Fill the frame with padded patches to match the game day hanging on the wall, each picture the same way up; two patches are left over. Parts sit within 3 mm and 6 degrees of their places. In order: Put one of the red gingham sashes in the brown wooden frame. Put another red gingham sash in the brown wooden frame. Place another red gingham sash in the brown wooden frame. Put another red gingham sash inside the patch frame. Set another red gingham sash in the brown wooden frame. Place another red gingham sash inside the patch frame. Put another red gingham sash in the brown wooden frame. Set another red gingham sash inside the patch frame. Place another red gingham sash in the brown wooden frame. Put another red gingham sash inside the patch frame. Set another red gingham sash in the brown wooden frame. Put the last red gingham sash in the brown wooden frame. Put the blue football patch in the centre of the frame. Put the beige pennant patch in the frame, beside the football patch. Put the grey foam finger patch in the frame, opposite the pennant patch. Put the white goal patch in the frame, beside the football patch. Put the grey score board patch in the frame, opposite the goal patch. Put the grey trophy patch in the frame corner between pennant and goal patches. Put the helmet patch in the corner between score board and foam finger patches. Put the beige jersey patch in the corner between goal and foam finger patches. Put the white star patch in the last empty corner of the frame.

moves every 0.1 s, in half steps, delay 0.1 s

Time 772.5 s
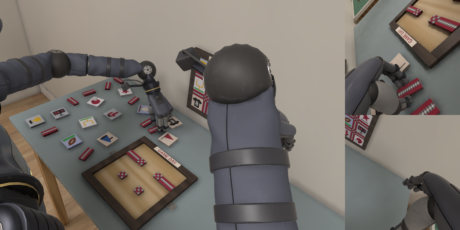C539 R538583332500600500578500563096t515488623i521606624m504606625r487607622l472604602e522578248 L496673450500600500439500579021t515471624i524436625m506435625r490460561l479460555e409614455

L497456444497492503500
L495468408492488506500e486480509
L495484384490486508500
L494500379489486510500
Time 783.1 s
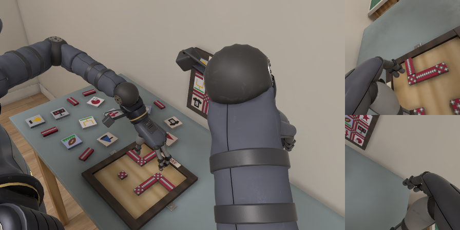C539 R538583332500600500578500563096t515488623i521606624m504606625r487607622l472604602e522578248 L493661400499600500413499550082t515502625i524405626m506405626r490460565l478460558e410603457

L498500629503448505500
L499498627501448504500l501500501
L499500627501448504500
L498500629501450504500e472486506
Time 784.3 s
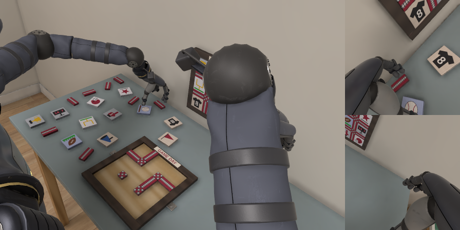C539 R538583332500600500578500563096t515488623i521606624m504606625r487607622l472604602e522578248 L492662480491599493418488444082t515502625i524405626m506405626r490460566l479461560e396600461

L498524534501486502500e517510496
L499516514502494500500
hold
hold
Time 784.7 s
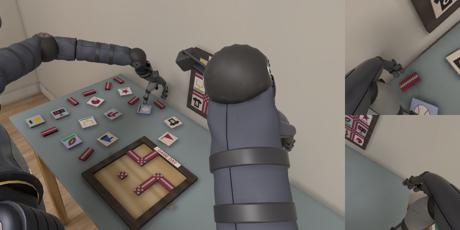C539 R538583332500600500578500563096t515488623i521606624m504606625r487607622l472604602e522578248 L492666487490599492424488436082t515502625i524404626m506405626r490460566l479461560e400602460

hold
hold
L500512498
L501526496500498500500
L501530496
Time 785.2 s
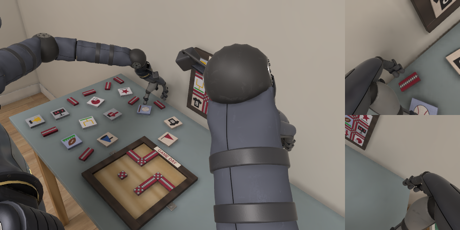C539 R538583332500600500578500563096t515488623i521606624m504606625r487607622l472604602e522577248 L492668487491599492424488436082t515502625i524404626m506405626r490460566l479461560e400602460

L500526498
L500516500
L500506500
L497502493
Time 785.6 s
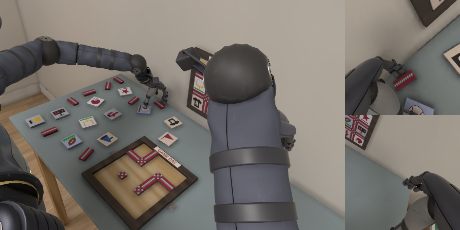C539 R538583332500600500578500563096t515488623i521606624m504606625r487607622l472604602e522577248 L492672486491599492424488436082t515502625i524404626m506405626r490460566l479461560e400605459

L495500488
L492500484
L492500484
L492500484
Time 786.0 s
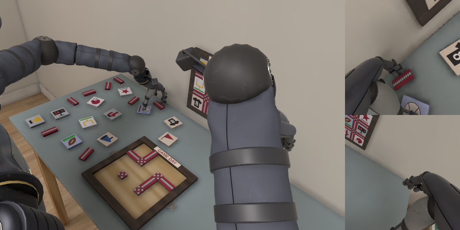C539 R538583332500600500578500563096t515488623i521606624m504606625r487607622l472604602e522577248 L491672484491599492424488436082t515502625i524404626m506405626r490460566l479461560e399605460

L493500486
L497496493
L500492500
L501482504
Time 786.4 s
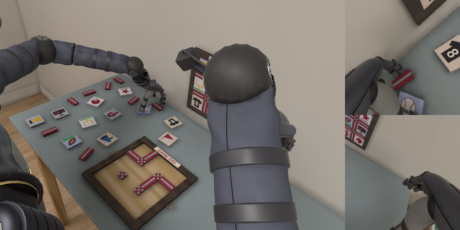C539 R538583332500600500578500563096t515488623i521606624m504606625r487607622l472604602e522577248 L490672482491599492424488436082t515502625i524405626m506405626r490460566l479461560e397604460

L501478504
L501484504
hold
hold
